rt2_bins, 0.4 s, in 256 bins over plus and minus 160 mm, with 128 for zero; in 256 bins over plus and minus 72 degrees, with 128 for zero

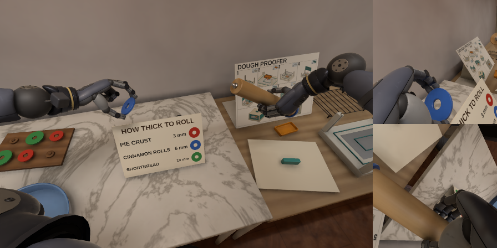R 657 -97 229, 56 66 -49, -69 6 -72, 41, tips 16 18 124, 21 74 125, 4 74 125, -12 74 121, -27 72 109. L 447 323 270, 28 -54 -79, -93 6 -37, 56, tips 15 -11 125, 24 -81 125, 6 -83 125, -10 -41 59, -21 -41 54. Base. Camera 124 24 659, 61 20 -77, 31 -95 0

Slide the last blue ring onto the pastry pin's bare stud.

0 128 128 128 128 128 128 184 128 128 128 128 128 128 128 128 128 128 128 128 128 128 128 162 62 155 113 122 130 147 129 128 128 127 129 128 128 128 128 128 127 128 128 128 127 128 128 128
